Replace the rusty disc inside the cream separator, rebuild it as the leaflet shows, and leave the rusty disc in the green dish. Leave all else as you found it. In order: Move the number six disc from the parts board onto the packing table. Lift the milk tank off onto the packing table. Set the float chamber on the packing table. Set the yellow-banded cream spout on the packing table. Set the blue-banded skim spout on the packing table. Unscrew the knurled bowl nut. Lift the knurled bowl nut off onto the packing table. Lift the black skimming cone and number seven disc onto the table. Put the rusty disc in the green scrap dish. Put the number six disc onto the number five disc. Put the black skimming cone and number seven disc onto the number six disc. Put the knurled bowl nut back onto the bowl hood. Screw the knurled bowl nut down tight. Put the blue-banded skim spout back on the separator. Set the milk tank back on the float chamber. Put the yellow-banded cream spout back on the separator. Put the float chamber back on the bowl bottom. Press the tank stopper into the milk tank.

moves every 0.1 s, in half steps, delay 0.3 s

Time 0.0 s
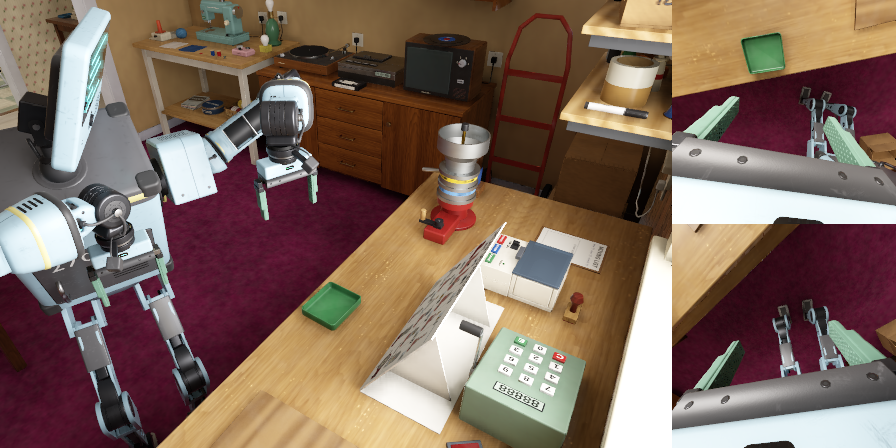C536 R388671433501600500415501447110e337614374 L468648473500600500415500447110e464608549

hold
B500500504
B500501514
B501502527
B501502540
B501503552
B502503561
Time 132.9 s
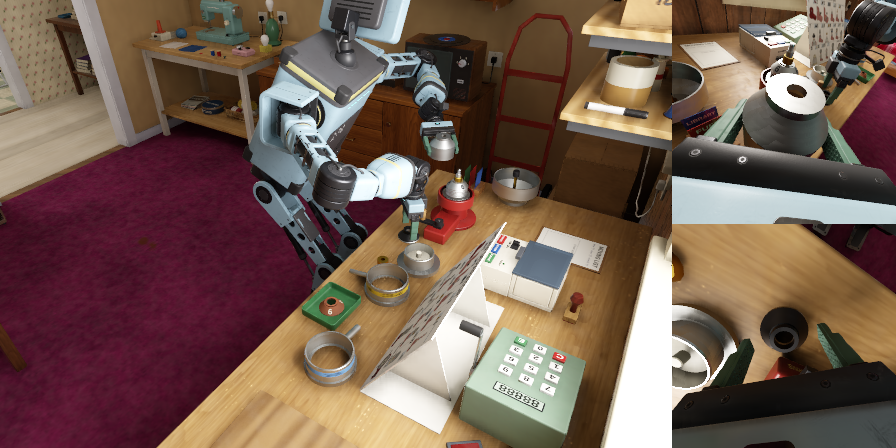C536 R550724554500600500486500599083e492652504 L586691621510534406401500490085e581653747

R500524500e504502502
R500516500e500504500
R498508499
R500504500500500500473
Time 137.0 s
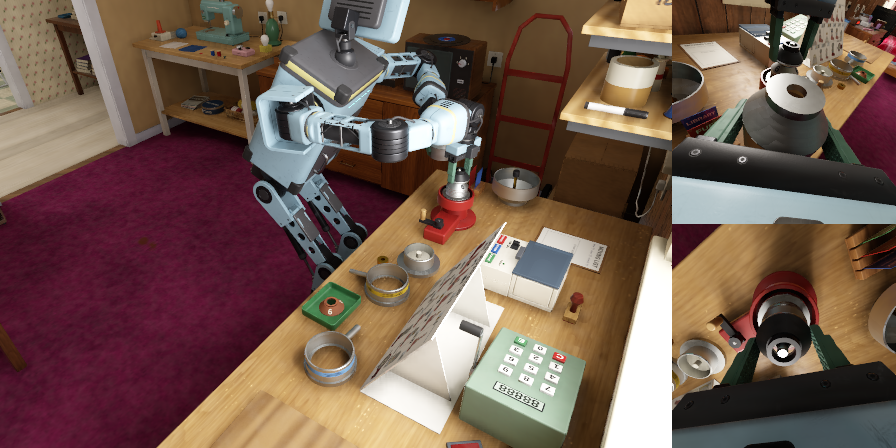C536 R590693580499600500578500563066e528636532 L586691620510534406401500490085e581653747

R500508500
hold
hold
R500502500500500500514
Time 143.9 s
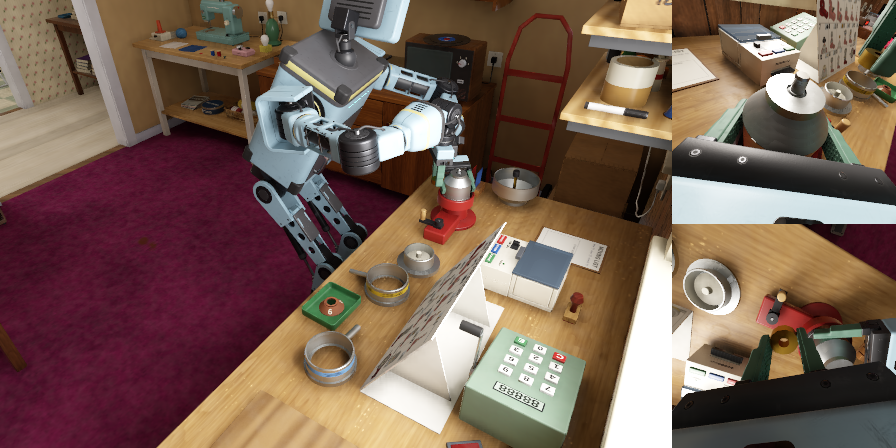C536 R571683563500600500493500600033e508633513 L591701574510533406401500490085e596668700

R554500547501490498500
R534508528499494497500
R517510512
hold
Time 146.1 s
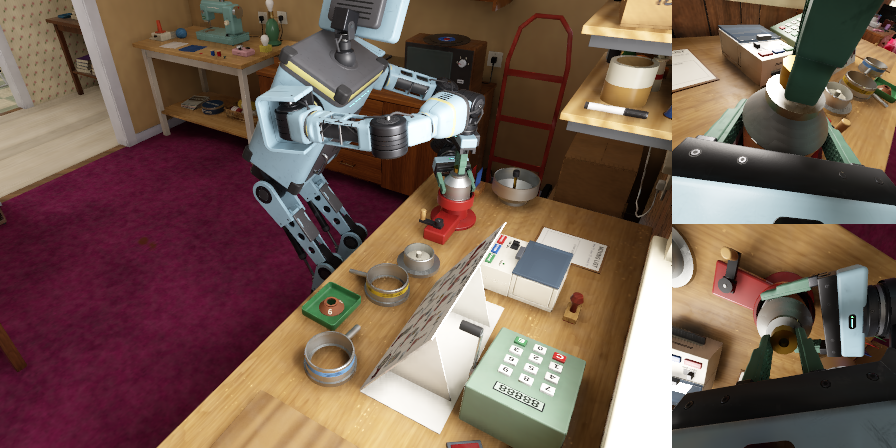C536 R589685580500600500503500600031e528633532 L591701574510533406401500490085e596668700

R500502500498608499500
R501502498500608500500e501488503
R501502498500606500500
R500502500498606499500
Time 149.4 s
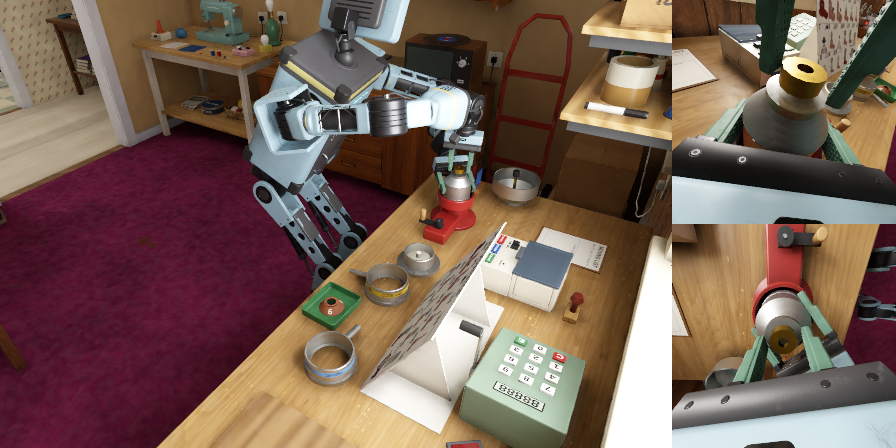C536 R589686580500600500405500532045e527620534 L591701574509533406401500490085e596668700

R501500498502394501500
R501502498500394500500
R500502500499392502500e501512498
R502500501500392500500
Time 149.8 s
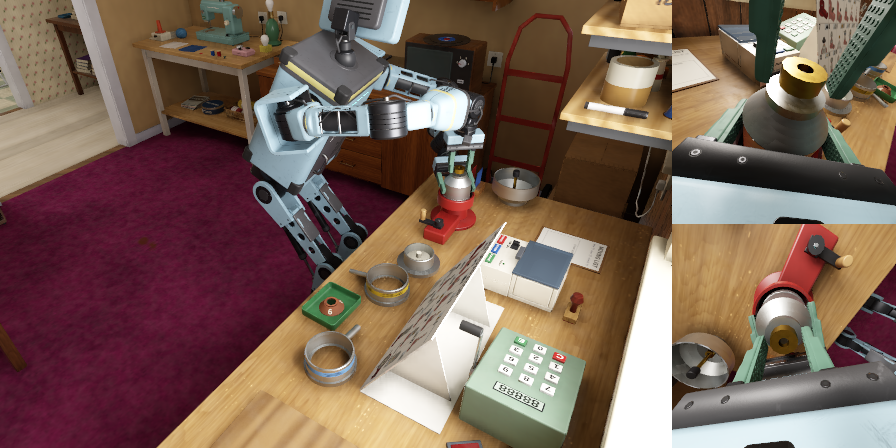C536 R589686580500600500402500480045e527622534 L591701574509533406401500490085e596668700

R501500498500392500500e503508499
R501500498502394501500
R502500501502394501500e501510498
R500504500499392502500
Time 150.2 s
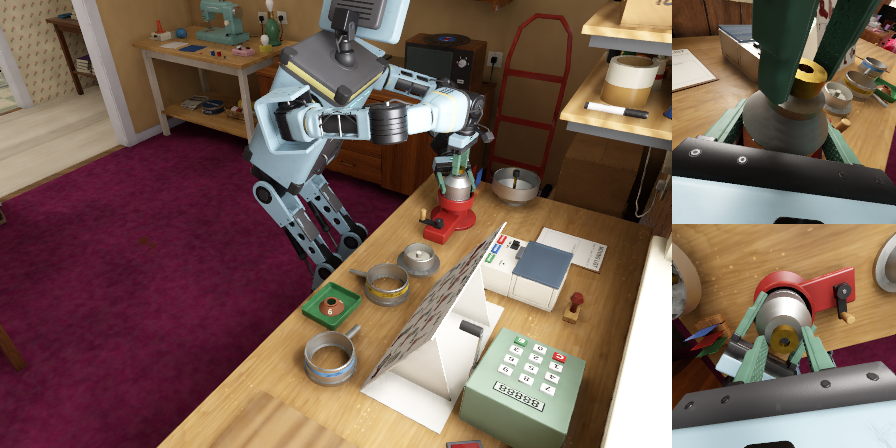C536 R589686580500600500447500415045e527625533 L591701574509533406401500490085e596668700

R500500500500392500500e504506502
R501500498500394500500
R501500498500394500500
R502502501502392501500e504508502
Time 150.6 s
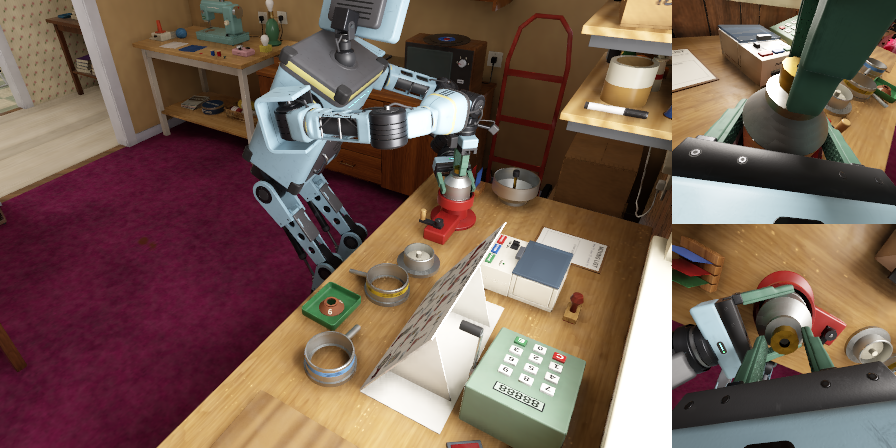C536 R589686580500600500524500403045e528627532 L591701574509533406401500490085e596668700

R502502501501392503500
R500500500500394500500
R501500498500394500500e497504497
R501500498500392500500
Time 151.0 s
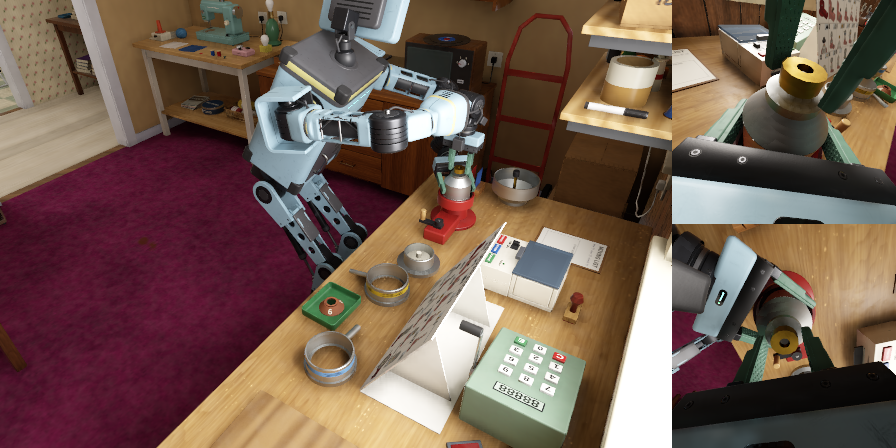C536 R589686580500600500587500450045e528629532 L591701574509533406401500490085e596668700

R502500501500392500500
R500502500502394501500e499506497
R501500498502394501500
R501500498500392500500
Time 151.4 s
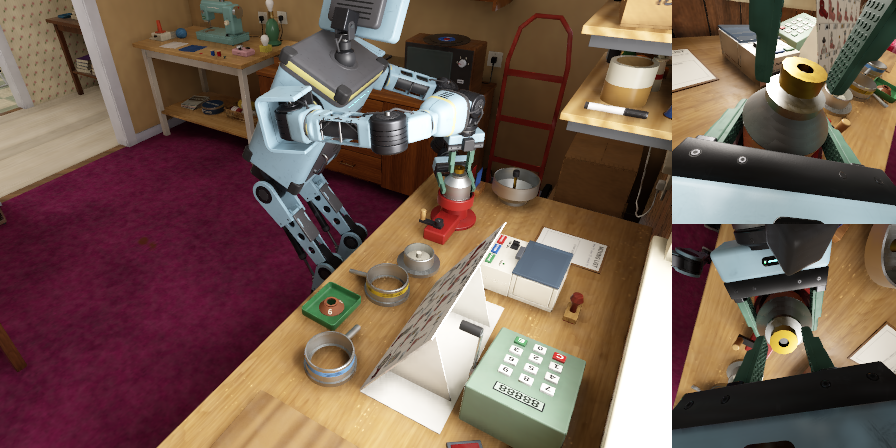C536 R589685580500600500596500528045e528631532 L591701574509533406401500490085e596668700

R502500501500392500500e500506500
R502500501500394500500
R502500501502402501500e500502500
R500504500501438503500
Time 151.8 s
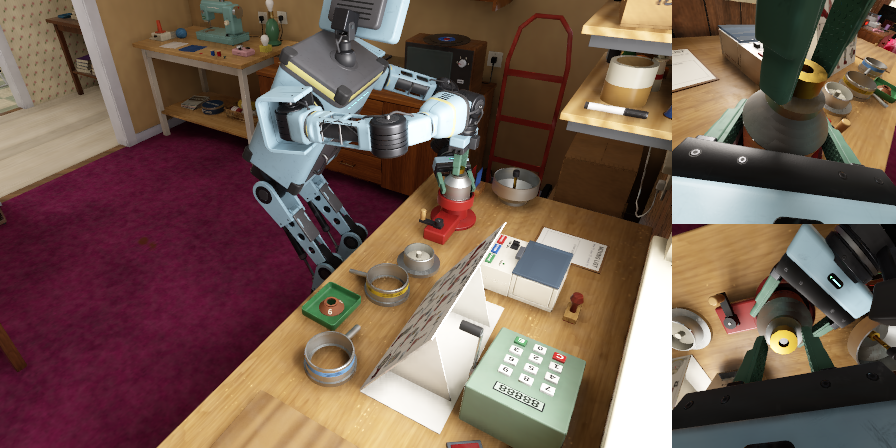C536 R589685580500600500546500589045e528633532 L591701574509533406401500490085e596668700

R501500498500478500500
hold
R501500498500500500475
hold
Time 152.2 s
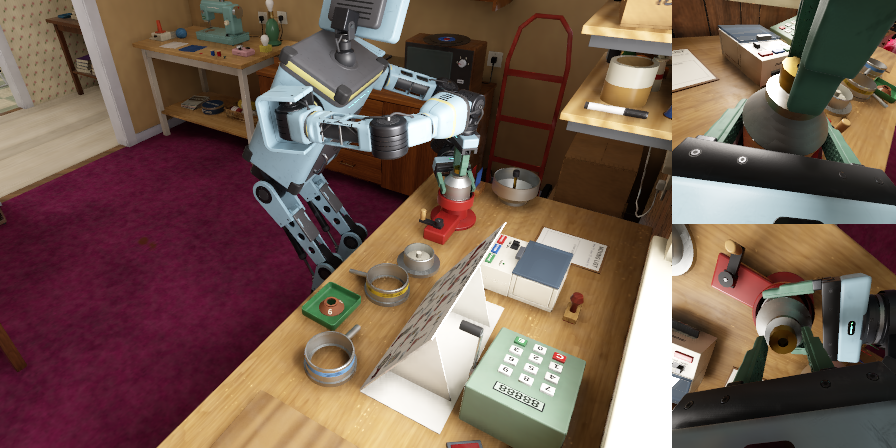C536 R589685580500600500482500598045e528633532 L591701574509533406401500490085e596668700

hold
hold
R500502500500508500500
R500502500500546500500
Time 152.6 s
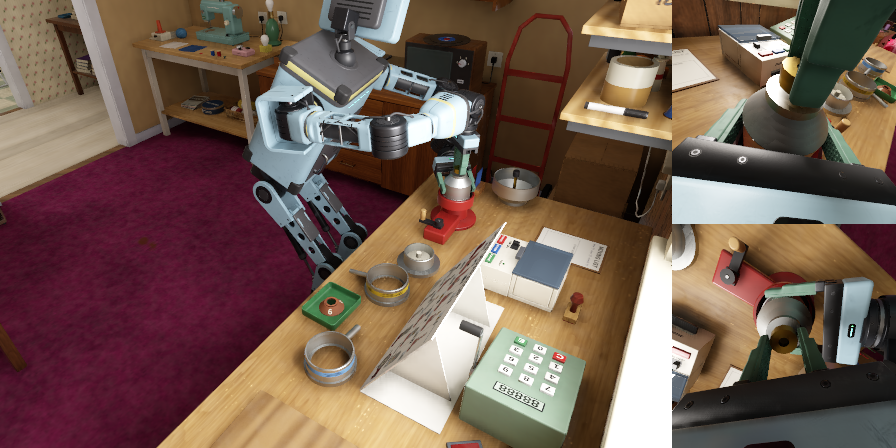C536 R589685579500600500480500598034e528633532 L591701574510533406401500490085e596668700

R500502500500584500500e498494499
R502502501500602500500
R502502501498606499500
R500502500498608499500e501490503
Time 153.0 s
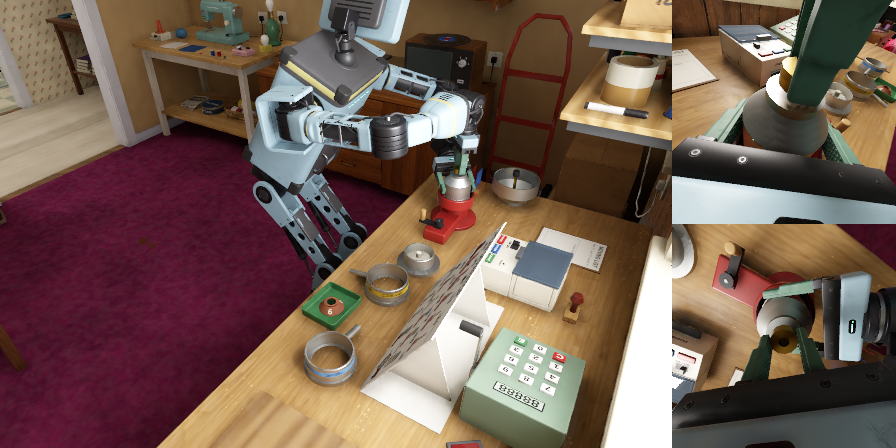C536 R589685580500600500494500600033e528633532 L591701574510533406401500490085e596668700

R500502500498608499500
R500502500500608500500
R502502501500606500500e503496503
R502502501500606500500
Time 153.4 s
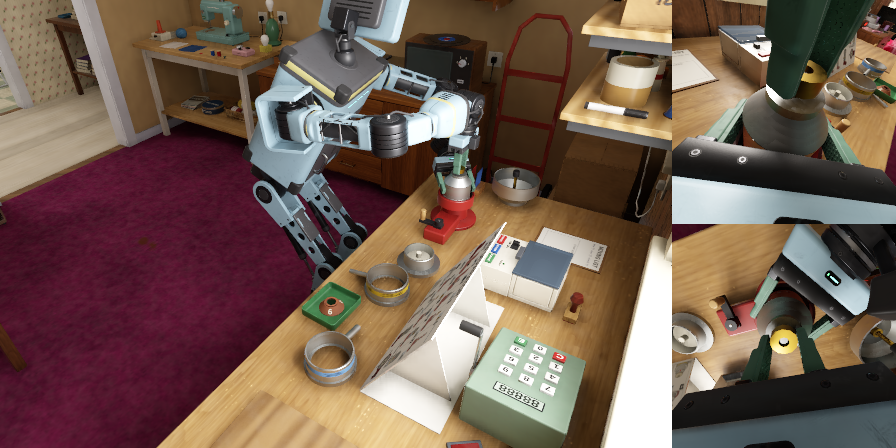C536 R589685580500600500567500574033e528632532 L591701574510532406401500490085e595669700

R502502501500608500500e501492503
R500502500500608500500
R500502500500606500500e501490503
R502502501500606500500
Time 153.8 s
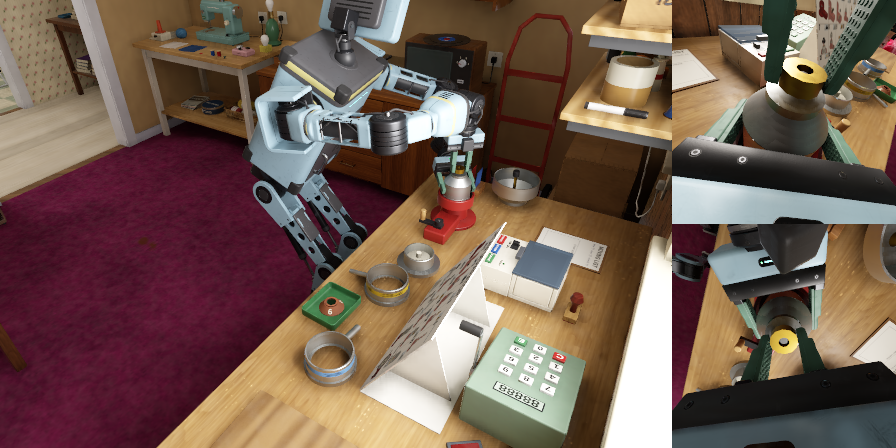C536 R589685580500600500600500504033e528631532 L591701574509533406400500490085e596669700

R502502501499608502500
R502502501499608502500e500486504
R500502500498608499500
R500502500498608499500
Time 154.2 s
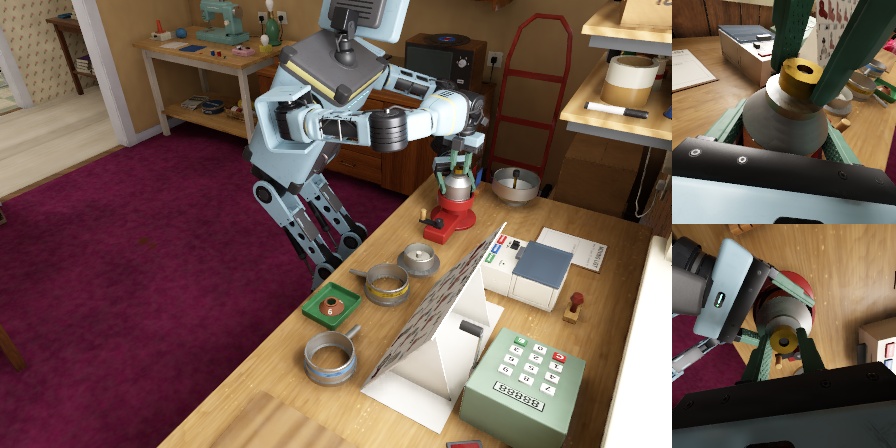C536 R589685580500600500572500431033e528629532 L591701574509533406400500490085e596668700

R503502499500606500500
R503502499500606500500e501488503
R501502498498608499500
R500502500498608499500
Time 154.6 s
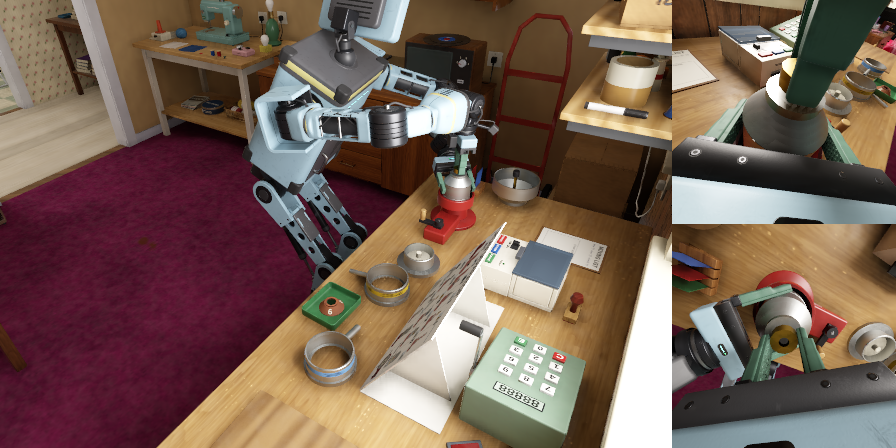C536 R589685580500600500499500400033e528627532 L591701574509532406400500490085e595669700

R501502498497608501500e501486507
R501502498499606502500
R500502500500606500500e501484507
R500502500500608500500
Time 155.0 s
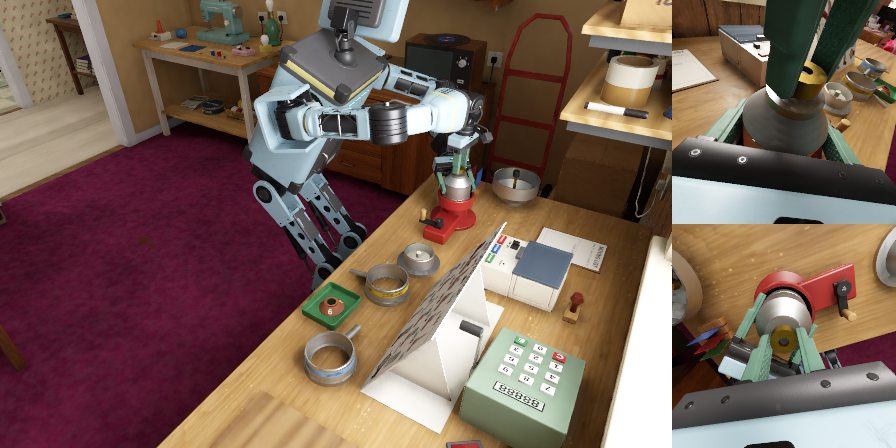C536 R589686580501600500427501431033e527625533 L591701574509533406400500490085e595668700

R500502500499600502500
R500502500499562502500
R500502500499522502500
hold
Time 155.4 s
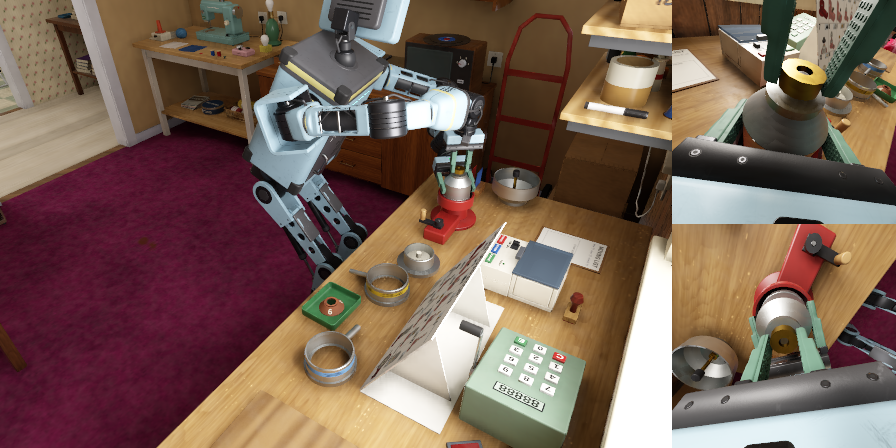C536 R589686580501600500400501505033e527621534 L591701574509533406400500490085e596668700

hold
R500502500500500500512
hold
hold
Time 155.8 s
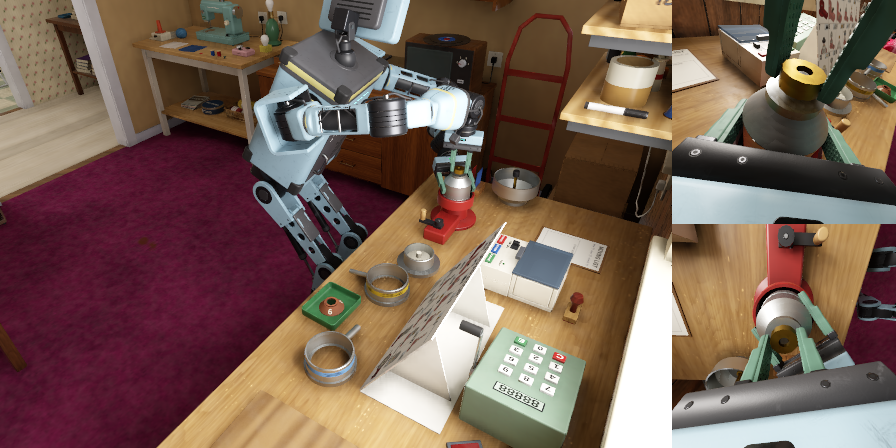C536 R589686580500600500405500532033e527621534 L591701574509533406400500490085e596668700

R503500499
R503500499500476500500
R501500498502434501500e501504498
R500500500501404503500
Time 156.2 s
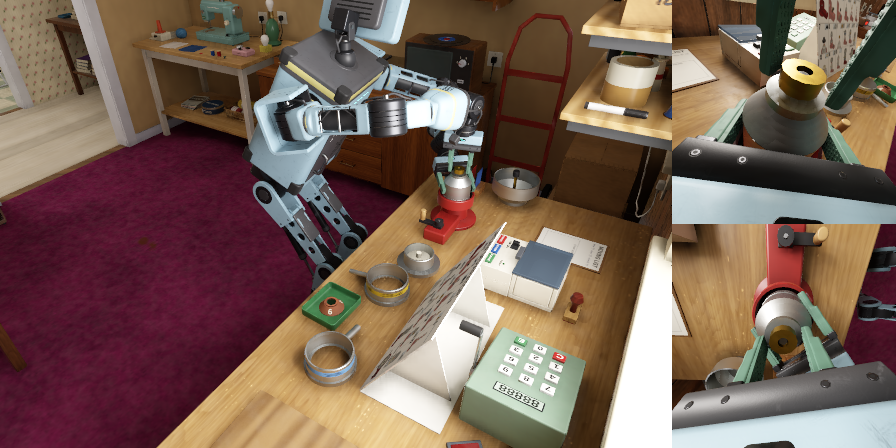C536 R589686580500600500405500532045e527621534 L591701574509533406400500490085e596668700

R502500501500394500500
R500502500500392500500e502514496
R501500498500392500500
R501500498502394501500e503510499
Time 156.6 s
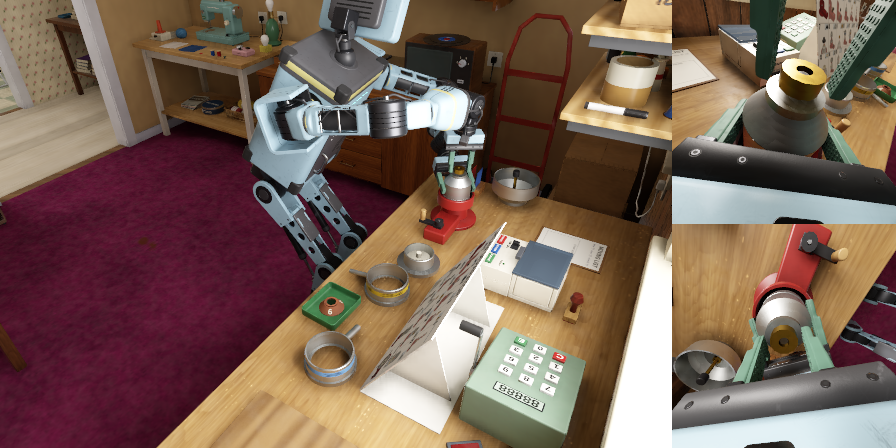C536 R589685580500600500400500490045e527622534 L591701574509533406400500490085e596668700

R501502498501394503500
R503500499500394500500
R502502501500392500500e499506497
R500502500500392500500
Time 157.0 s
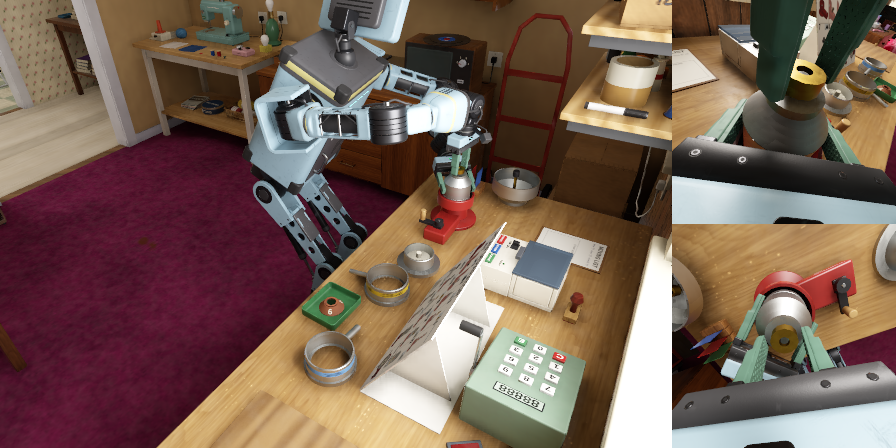C536 R589686580500600500438500421045e527625533 L591701574509533406400500490085e596668700

R500500500502392501500
R501502498501394503500e499510497
R501502498500394500500
R502500501500394500500
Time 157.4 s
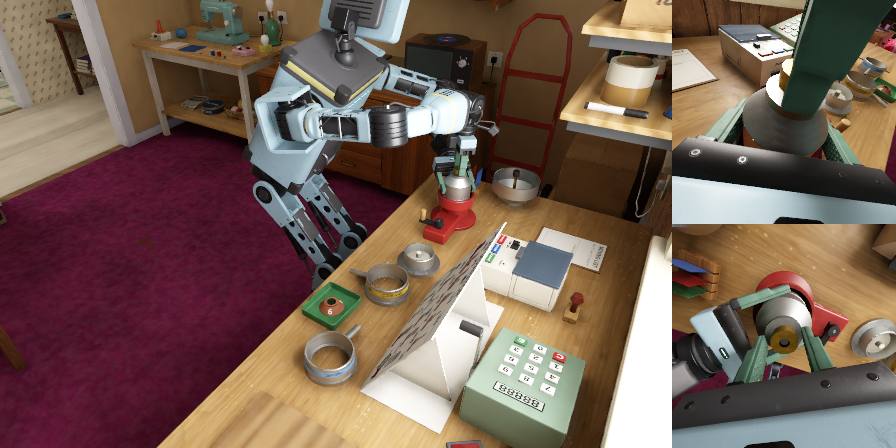C536 R589686580501600500514500401045e528627532 L591701574509533406401500490085e596668700

R500500500500394500500e504506502
R502500501500392500500
R500500500500392500500
R501500498502394501500e502502501
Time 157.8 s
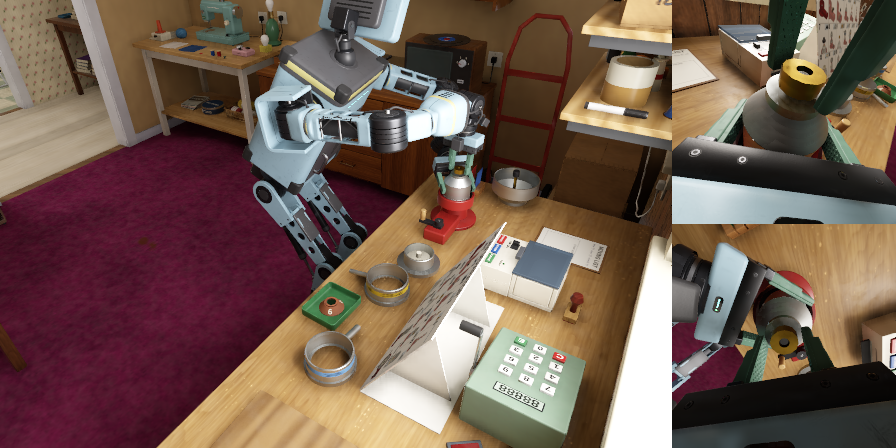C536 R589686580500600500581500441045e528630532 L591701574509533406401500490085e596668700

R501502498501394503500
R502502501500392500500
R500502500500392500500e499510497
R501500498500394500500
